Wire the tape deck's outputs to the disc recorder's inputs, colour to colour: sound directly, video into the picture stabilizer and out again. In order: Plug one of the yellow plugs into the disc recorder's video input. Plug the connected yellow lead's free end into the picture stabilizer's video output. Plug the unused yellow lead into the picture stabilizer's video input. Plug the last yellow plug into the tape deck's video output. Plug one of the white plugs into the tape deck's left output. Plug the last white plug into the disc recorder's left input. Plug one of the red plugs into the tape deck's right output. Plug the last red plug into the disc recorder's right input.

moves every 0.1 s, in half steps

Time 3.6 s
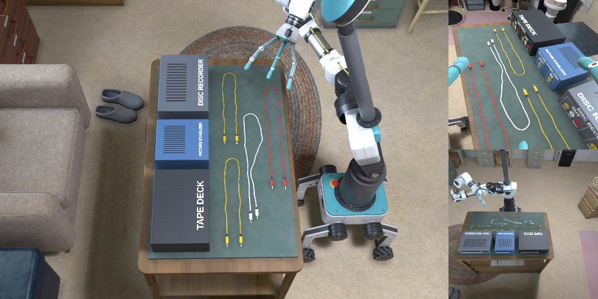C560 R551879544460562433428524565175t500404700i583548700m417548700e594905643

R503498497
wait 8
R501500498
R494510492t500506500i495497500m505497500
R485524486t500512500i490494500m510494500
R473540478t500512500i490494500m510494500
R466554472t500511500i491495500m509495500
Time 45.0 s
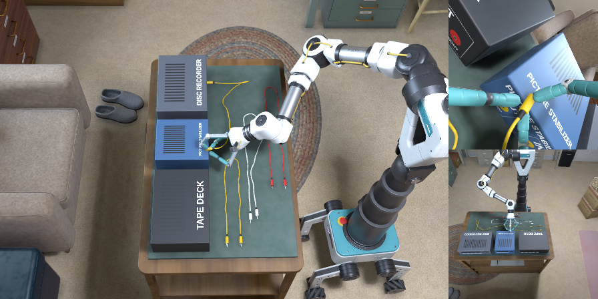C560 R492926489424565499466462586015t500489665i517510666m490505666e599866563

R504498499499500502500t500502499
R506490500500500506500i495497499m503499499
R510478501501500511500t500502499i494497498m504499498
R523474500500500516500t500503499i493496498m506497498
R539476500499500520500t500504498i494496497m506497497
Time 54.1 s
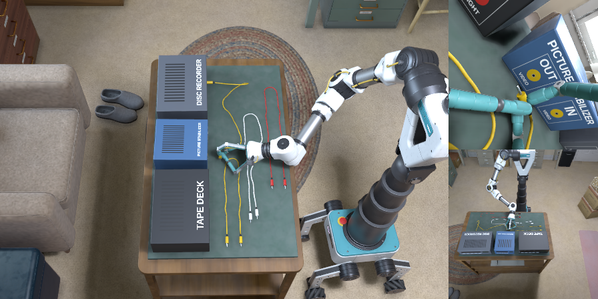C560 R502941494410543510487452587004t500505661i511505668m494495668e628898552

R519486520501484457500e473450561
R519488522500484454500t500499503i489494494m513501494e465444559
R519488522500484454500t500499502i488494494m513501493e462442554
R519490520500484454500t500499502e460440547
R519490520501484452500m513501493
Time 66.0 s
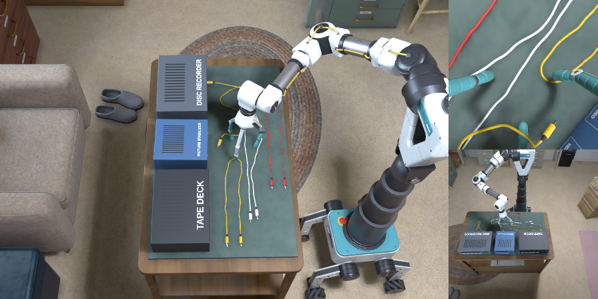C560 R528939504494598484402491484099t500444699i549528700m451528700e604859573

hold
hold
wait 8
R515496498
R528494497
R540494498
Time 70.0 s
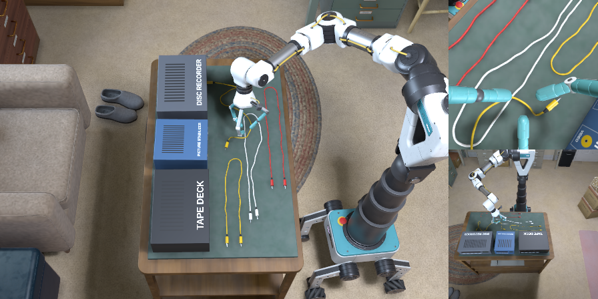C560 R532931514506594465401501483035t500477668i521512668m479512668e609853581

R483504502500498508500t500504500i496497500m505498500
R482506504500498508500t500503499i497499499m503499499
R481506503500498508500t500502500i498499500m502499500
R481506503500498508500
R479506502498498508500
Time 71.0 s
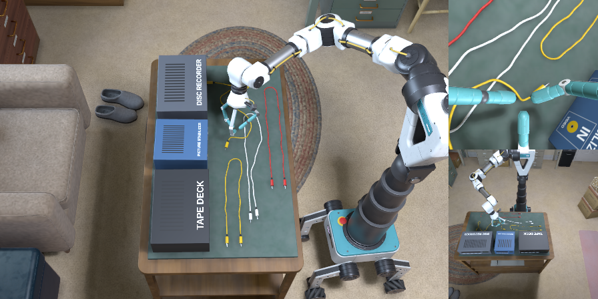C560 R522934516497594465402490481022t500483668i515509668m485509668e608854579

R481506501500498508500
R483506502
R485504502500500508500
R487504503500500506500
R487502503500500506500
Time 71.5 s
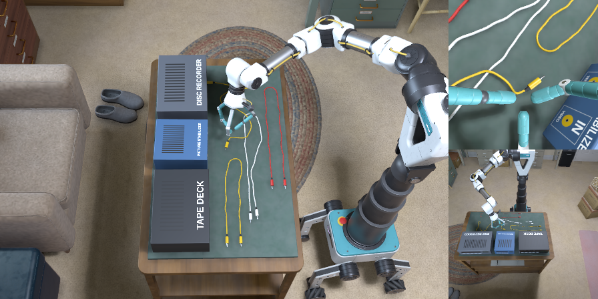C560 R518936516492593464403485480022t500483668i515509668m485509668e607856578

R487502501498498506500
R490502499
R494502500
R496500499501500502500
R498498499
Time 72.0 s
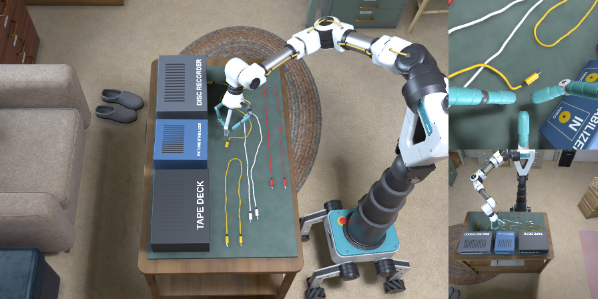C560 R515937517490593464404482479022t500483668i515509668m485509668e607856578

hold
hold
hold
R500508485
R498522470
R496538453
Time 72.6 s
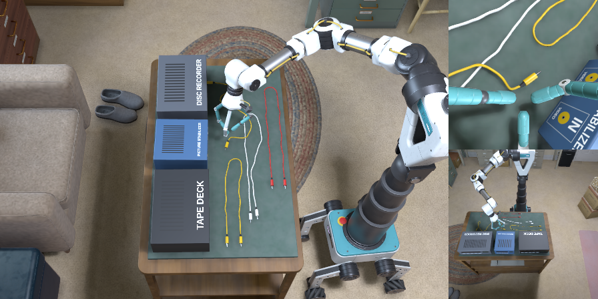C560 R514939516490593464404482480022t500483668i515509668m485509668e606857577

R496548445
R498550456
R500546469499500502500
R500540484
R502534494
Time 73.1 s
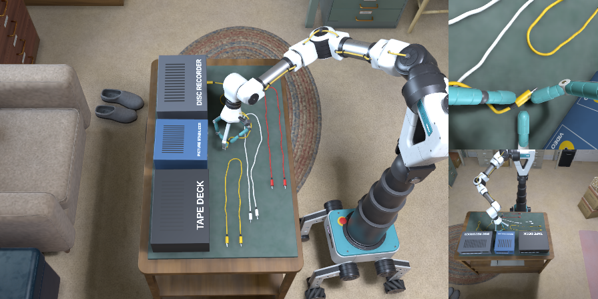C560 R513948508490593464404481479022t500483668i515509668m485509668e604863571

R501526496t500503498i497498498m503498498
R502516494t500502500i498499500m502499500
R502514494t500504501i497498502m504498501
R504512495
Rt500503501
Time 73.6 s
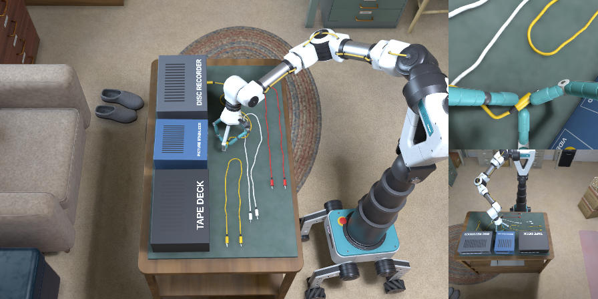C560 R513950507489593464404480480015t500487667i514508665m489507667e603864570

Rt500499500i497499502
hold
hold
hold
Ri498499503
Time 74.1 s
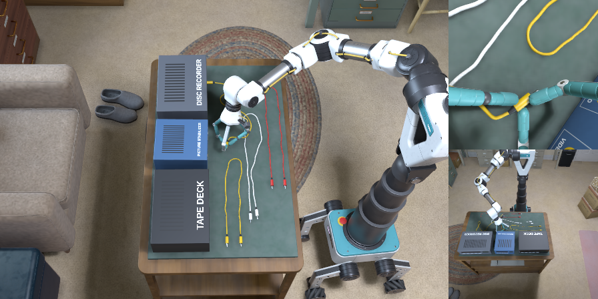C560 R513950507489593464404480480015t500486667i513507664m489506667e603864569

hold
Rt500501500i500501502m502499499
Rt500504498i497499500m505497497
Rt500506497i493497499m508495496
hold
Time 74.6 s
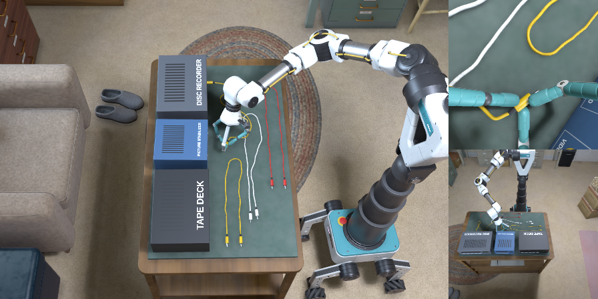C560 R513951507489593464404480480012t500488666i513507663m491506666e603864569

Rt500505498
Rt500505498i498499503
hold
Rt500505498i501500505m506494497
hold
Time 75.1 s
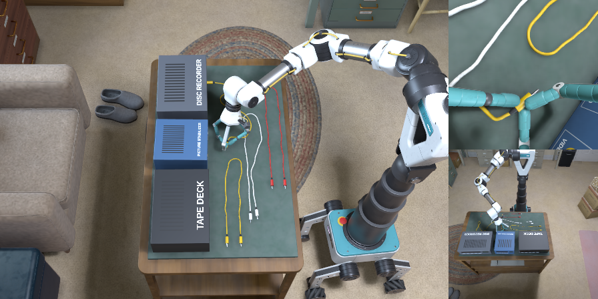C560 R513951507489593464404480480008t500489665i508504661m492506666e603864569

R505500497t500504498i502501506m505494497
R505484497i503501506
R505464497m504494497
R503444497500502500500m504494496
R502430494500506500500t500502499i502501502m503495496e501468521
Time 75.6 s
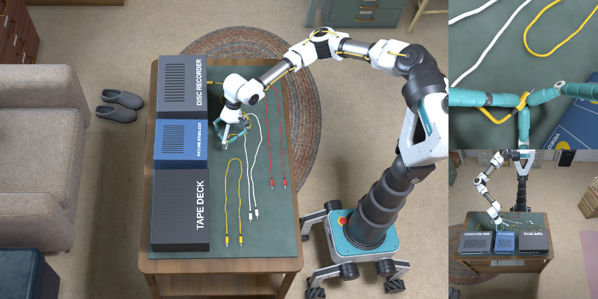C560 R513946507489593464404481480010t500488666i511505666m491506667e604863571

R500428492499514502500i501501501m502496497e502472521
R497436487498526501500t500501500m503496497
R495448480497538503500
R493456473495552505500
R490460468494562507500
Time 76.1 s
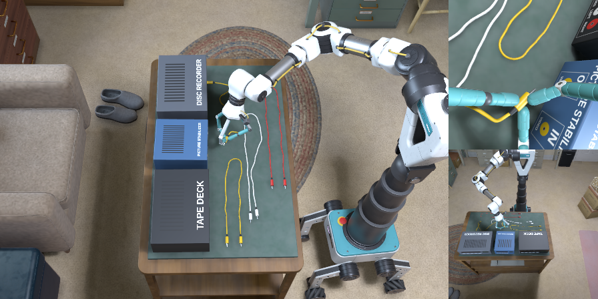C560 R511934504479592466402479503011t500487666i511506666m491506667e605859574

R487460465494568509500
R486458461494572509500
R484458458494574509500
R484456458494576509500
R484458458494576509500i500500499m502496498
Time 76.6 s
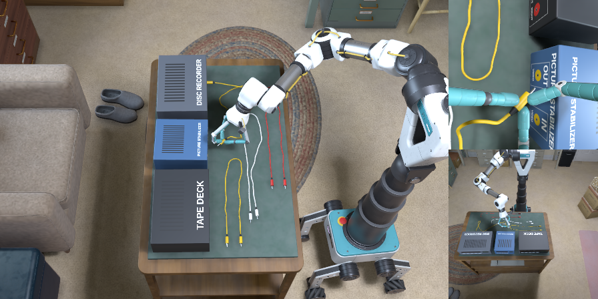C560 R507927498461589477415475547011t500487666i511506666m491506667e606865572

R484458458494574509500
R482460460494572509500e473536439
R479462461494568509500e468532433
R469476469496556507500e466524433
R452498479496538505500e467518437
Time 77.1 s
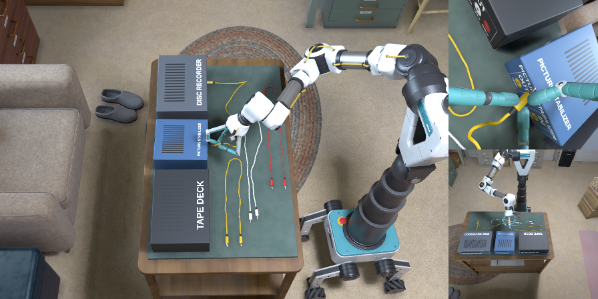C560 R500920491449586496451475583011t500487667i512506665m491506667e601872559

R445516489499522502500e472510449
R450526495e478506465
R466528497
R484528498
R494522498
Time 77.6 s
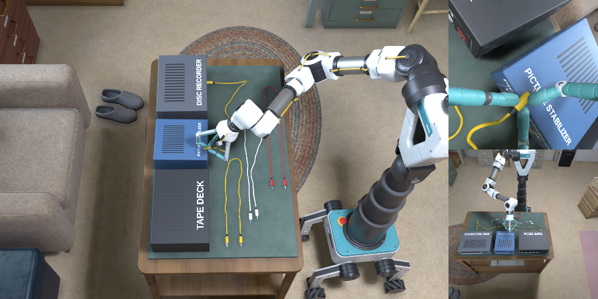C560 R492925491449586500457475586011t500487667i512506665m491505667e596874552

hold
R502504499499500502500
Ri499499499
Rt500503499i498498499m503496498
Rm503495498
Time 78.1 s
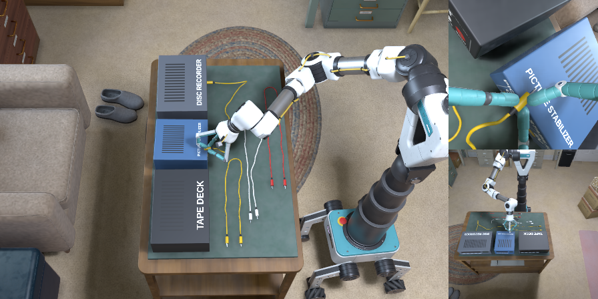C560 R492926491448585499457474586011t500488666i511506664m491506667e597875551

hold
Rm503495497
R502504499501500502500t500502499m503496498
R503506497500500515500t500501499m501499499
R504510493500500529500t500499500i501500500m499500500
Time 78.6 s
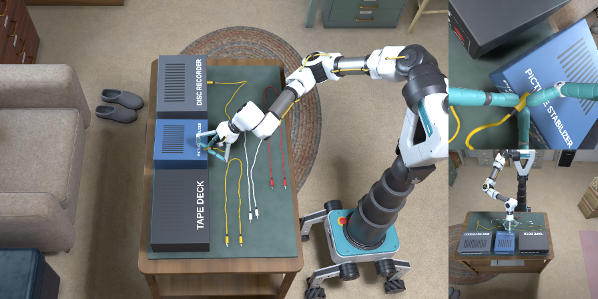C560 R491926490445583500458473587010t500488666i510505663m491506666e597875552

R506512493500500539500t500498500i502501500m498500500
R506514493501500542500m498500501
R506512493499500535500
R506508493499498525500t500501502i503503505e532518513
R505504495499498518500t500503502i503503505
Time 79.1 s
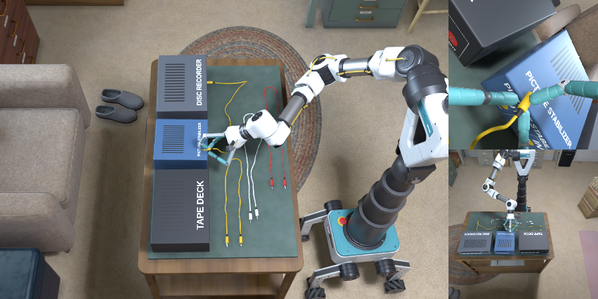C560 R491926490427568499466464587016t500486667i515508665m489507667e606882555

R503502497501500513500t500504501
R502502499500500508500t500501499i499500501m502498499
Rt500502497i495497498m505497497
hold
R502498499501500502500i494497498
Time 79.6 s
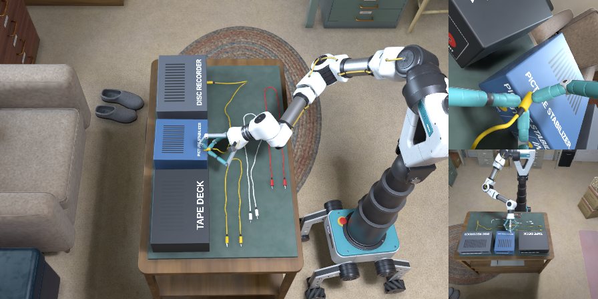C560 R490926489423564499467462586013t500490665i516509666m491505666e608883555

R504488499500500506500m503498498
R511478499501500511500t500502499i494497498m504497498
R523474500500500516500t500503498m505497497
R539476500501500521500t500505498i495497498m506496497
R564496501499500527500t500506498m506496497e560522531
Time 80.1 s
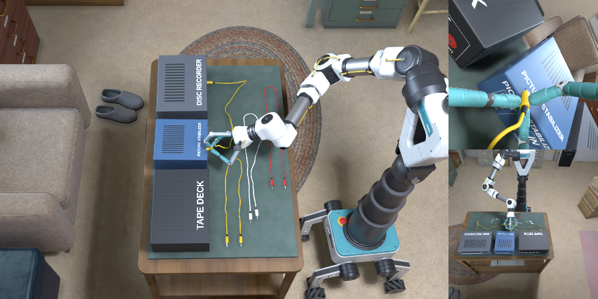C560 R494922490418557499471459586008t500491665i513507665m494504665e612884557

R581518501499500533500i495497498m505495497e581532530
R570556502499500533500e583540516
R545584502500500531500t500506497i493496497m506494497e571544497
R521590499499500525500t500505498i495497498m505495498
R511576499501500519500e544538477
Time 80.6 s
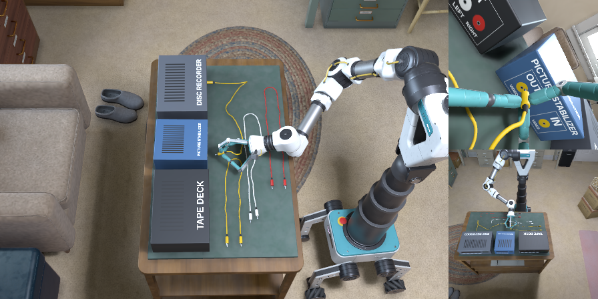C560 R503934491408539500480454587007t500492666i512507666m494504666e626892559

R506546500e529526483
R506522500500498506500t500505497m504494496
hold
hold
hold
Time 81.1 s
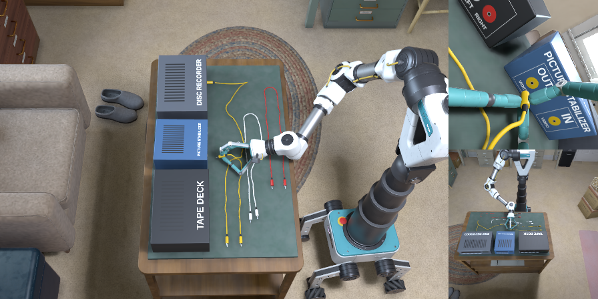C560 R504938491407536499481453587007t500492666i512507666m494503666e630895557

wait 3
R501496498
hold
hold
R494498498500506500500
R490498499501510502500
R484498500501516504500
R482498499503518505500
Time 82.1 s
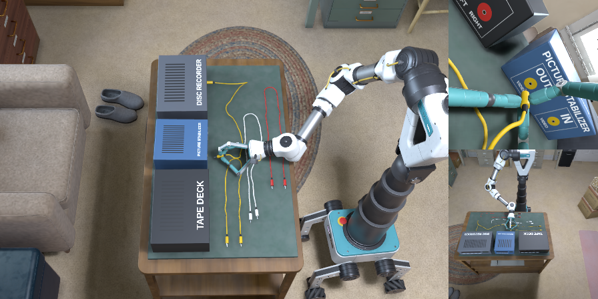C560 R502938491406535503486453587007t500492666i512507666m494503666e629897554

R480496499503516505500
R482496497503514503500
R484498498501510502500i496497497m503494497
R486498498
R488498499
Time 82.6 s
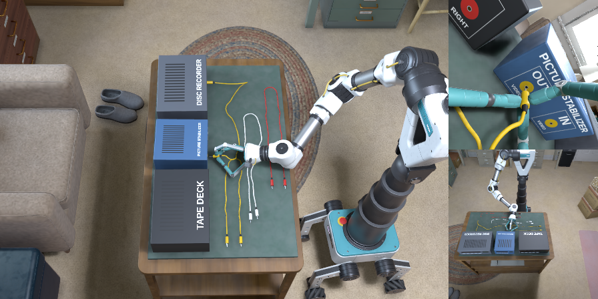C560 R498938492406533512494452587007t500491666i512507666m494503666e627899547

R490496499
R490496499
R490496499
Ri496496497m505498498
hold
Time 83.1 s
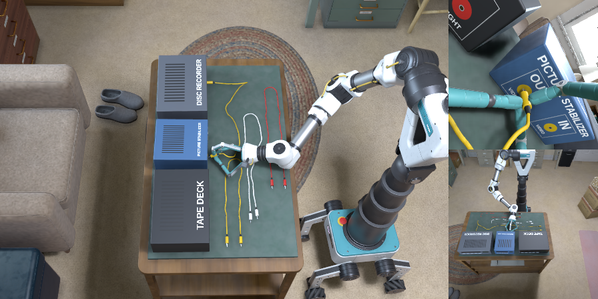C560 R496938492406532512495452587006t500493664i513507666m493500665e625899546

Ri495495496m506498497
Rt500505498i493494496m507497497
Ri491494495m508496496
Rt500506497i491494494m508496495
hold
